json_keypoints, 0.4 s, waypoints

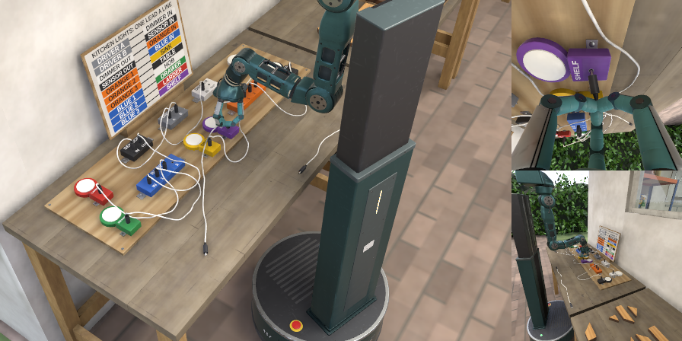R 344 188 71, -23 38 -90, -95 12 29, 0, tips 0 -6 136, 6 3 136, -6 4 136. Base. Camera -863 1012 1346, 55 -44 -71, -62 -79 1
{"arm": {"points": [371.1, 142.9, 178.5, 353.3, 186.8, 67.8, 334.3, 189.2, 73.6], "thumb": [0.0, -5.8, 135.8], "index": [5.9, 3.4, 136.1], "middle": [-6.4, 3.7, 136.0]}, "base": [0.0, 0.0, 0.000]}

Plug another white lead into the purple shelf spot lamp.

{"arm": {"points": [365.1, 153.4, 186.4, 374.1, 173.3, 66.0, 327.5, 181.2, 73.4], "thumb": [0.0, 16.9, 112.5], "index": [-22.7, -12.9, 100.1], "middle": [21.7, -12.7, 99.3]}}
